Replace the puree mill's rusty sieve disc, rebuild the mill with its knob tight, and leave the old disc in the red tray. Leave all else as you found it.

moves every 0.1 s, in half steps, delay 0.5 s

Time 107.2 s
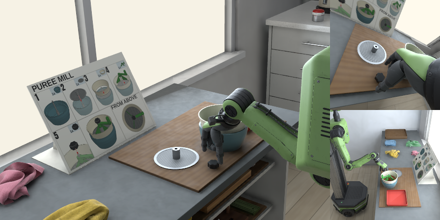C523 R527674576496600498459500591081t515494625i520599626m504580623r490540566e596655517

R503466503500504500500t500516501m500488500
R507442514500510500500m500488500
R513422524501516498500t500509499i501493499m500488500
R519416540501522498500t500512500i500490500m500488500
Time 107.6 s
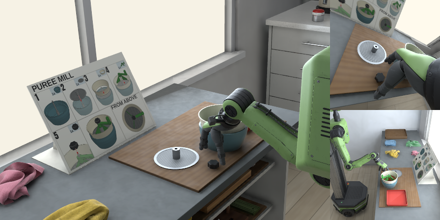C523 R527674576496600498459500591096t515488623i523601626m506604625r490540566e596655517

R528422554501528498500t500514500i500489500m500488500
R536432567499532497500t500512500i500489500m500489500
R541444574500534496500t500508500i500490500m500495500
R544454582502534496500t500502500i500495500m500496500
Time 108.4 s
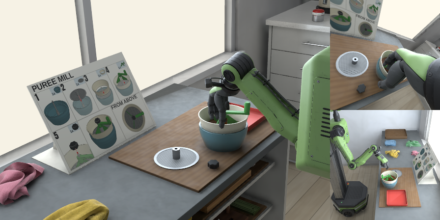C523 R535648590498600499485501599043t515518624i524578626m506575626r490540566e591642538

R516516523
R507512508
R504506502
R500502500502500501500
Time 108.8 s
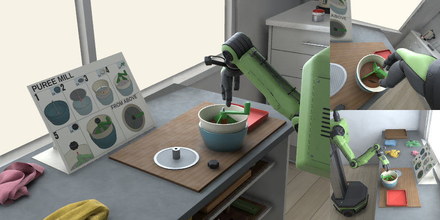C523 R544642608499600499509501600035t515521624i524572626m506571625r490540566e593633547

hold
R500500500500500500500
hold
R500502500t500504500i500495500m500495500
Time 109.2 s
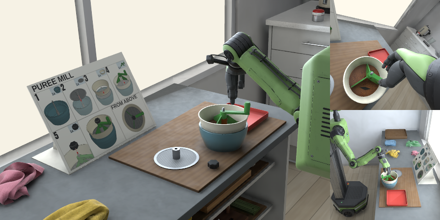C523 R547644613500600500514500599036t515521624i524572626m506572625r490540566e594633548

R501512498t500505500i500494500
R499526497t500505500i500494500m500495500
R498538499500498500500t500504500i500494500m500495500
R500544500500496500500t500504500i500494500m500495500
R500538500t500504500i500494500m500494500
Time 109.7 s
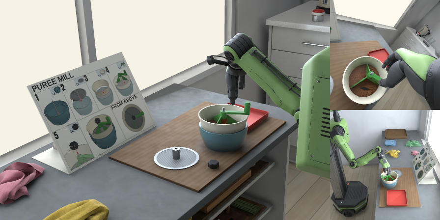C523 R547645613500600500514500599034t515522624i524571626m506571626r490540566e594633548

R500524500500498500500t500505500i500494500m500494500
R498512499t500505500i500494500m500494500
Rt500502500i500497500m500494500
Rt500505498i499496498m500497498
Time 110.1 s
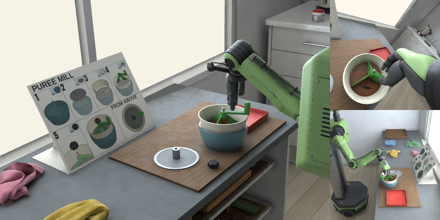C523 R547652613500600500512500599021t515527624i524563626m506564626r490540566e596636545

Rt502516495i498491496m500494496r500501498
Rt503527490i497486495m499490494r500500497
Rt503529488i497485494m499488494r500500497
Rr500500497
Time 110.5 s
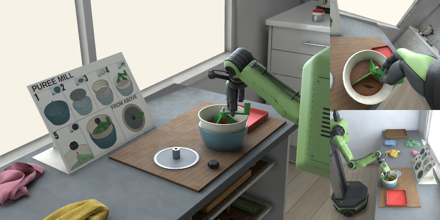C523 R547656613500600500511500599013t515530625i524558627m506558626r490540566e597637544

Ri497484493r500500497
Rt503527489r500500497
Rr500500497
R500498500
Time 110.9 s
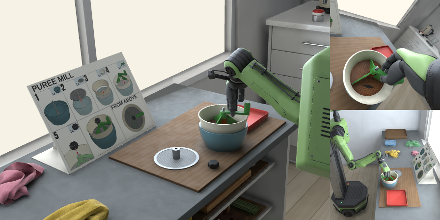C523 R547656613500600500511500599010t515532624i523558626m505557625r490540563e597637544

R500484500500502500500r500501498
R500466500
R500450500500502500500
R500442500500504500500r500501499
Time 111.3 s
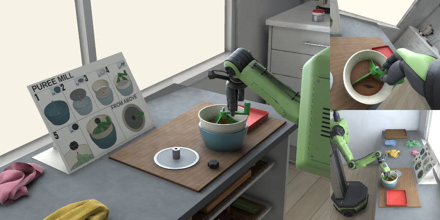C523 R547656613500600500511500599010t515532624i523558626m505557625r490540559e597637544

R500438500
R496440498500500500500
R482454492500492500500t502527489r500501499
R465472486500482500500
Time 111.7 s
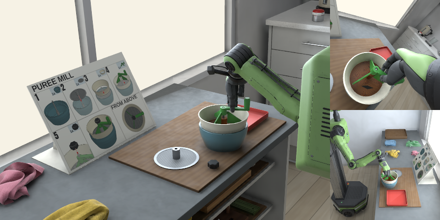C523 R547648613500600500513500599010t515532624i523558626m505557625r490541557e595635546

R446490478500472500500
R430504470500466500500
R422512469499464502500
R418518467499464502500
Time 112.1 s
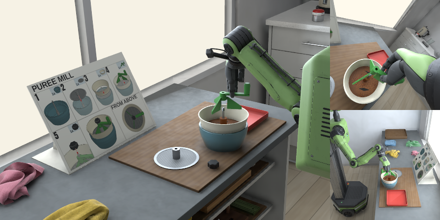C523 R546637612500600500512500599010t515532624i523558626m505557625r490542556e591630550

R416522466500462500500
R415524466500462500500
R411528464499464502500
R409530463499464502500
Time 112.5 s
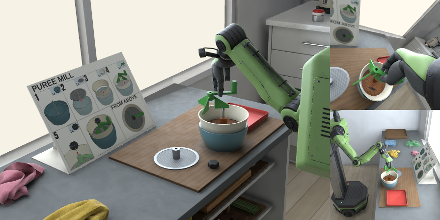C523 R532637607500600500488500599010t514532624i523557626m505557625r490543556e582632546

R408532460500464500500
R406534460499464502500
R406538461501468503500
R407538462501470503500
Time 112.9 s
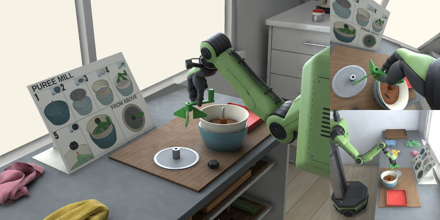C523 R511644598500600499457501590010t514532624i523557626m505557625r490543556e571635539

R410540461500470500500
R410540461500472500500
R409542463502474501500
R413544465502476501500
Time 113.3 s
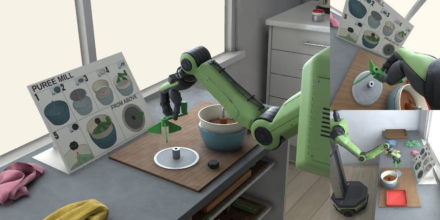C523 R490652590500600499435500576010t514532624i523557626m505557625r490543556e560634532

R425544468500482500500
R438542472499486502500
R458540481501492503500
R476538489502496501500
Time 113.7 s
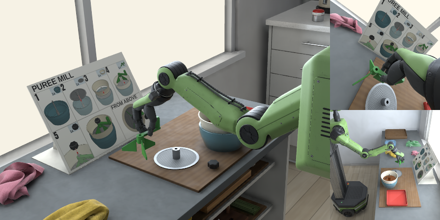C523 R473660583500600500422501562010t514532624i523557626m505557625r490543556e549629527

R490532498500498500500
R496522500
hold
R501502498
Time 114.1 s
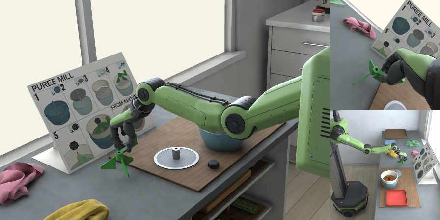C523 R458670577500600500415500553010t514532624i523557626m505557625r490543556e541621525

hold
R500502500
hold
hold
